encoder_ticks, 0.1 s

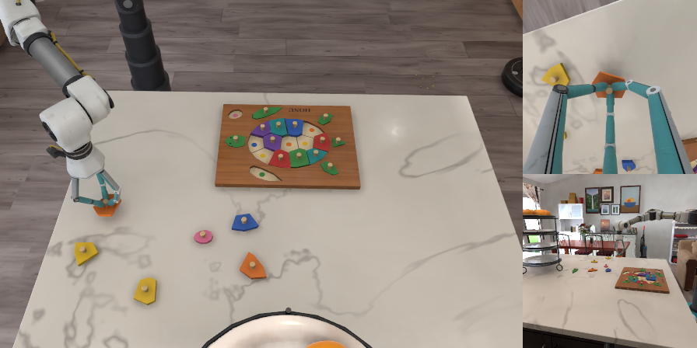R joints 81 133 -102 76 100 -73 -88, -125 -858 60, 0 0 -100, 88 48 0, 7, tips 0 -10 198, 7 5 198, -9 6 198. Torso joints 446. Base. Camera 113 -1564 1013, 14 58 -80, 97 -24 0
2974,3560,886,2914,3189,1215,1049,7,0,-10,198,7,5,198,-9,6,198,446,0,0,2048

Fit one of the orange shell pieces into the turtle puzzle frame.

2947,3541,934,2985,3193,1197,1105,9,0,4,193,-12,-7,189,11,-8,188,446,0,0,2048
